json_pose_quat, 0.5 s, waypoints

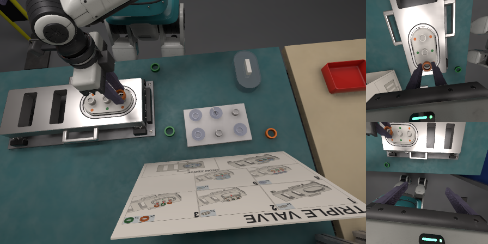R 300 -180 1119, 0 0 -100, 0 -100 0, 128. L 493 26 974, 0 8 -100, -99 -11 -1, 31. Base. Camera 751 232 1476, -33 -4 -94, -3 100 -4
{"right": {"position": [0.300, -0.180, 1.119], "rotation": [0.000, -1.000, 0.000, 0.000], "gripper": 0.128}, "left": {"position": [0.493, 0.026, 0.974], "rotation": [0.031, -0.744, 0.667, 0.027], "gripper": 0.031}, "base": [0.000, 0.000, 0.000]}

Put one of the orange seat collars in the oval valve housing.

{"left": {"position": [0.493, 0.026, 0.965], "gripper": 0.025}}
